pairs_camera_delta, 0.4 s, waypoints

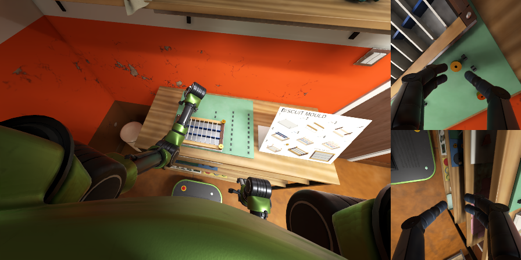R 245 315 719, 7 10 99, 16 -98 8, 31, tips 0 -25 145, 12 23 147, -12 23 146. L -30 -148 895, 0 46 89, -54 -75 39, 31, tips 0 25 145, 12 -23 146, -12 -23 146. Base. Camera 1614, 0 -46 -89

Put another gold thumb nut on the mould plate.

R: position x=+0 y=+0 z=+0 grip=+1 thumb thumb_x=+0 thumb_y=+0 thumb_z=+0 index index_x=+0 index_y=+0 index_z=+0 middle middle_x=+0 middle_y=+1 middle_z=+1 | L: position x=+1 y=+18 z=+35 rotation rx=-0.1 ry=-0.3 rz=-0.4 grip=-1 thumb thumb_x=+0 thumb_y=+0 thumb_z=+0 index index_x=+0 index_y=+0 index_z=+0 middle middle_x=+0 middle_y=+0 middle_z=+0 | base forward=+0 left=+0 turn_left=+0.0
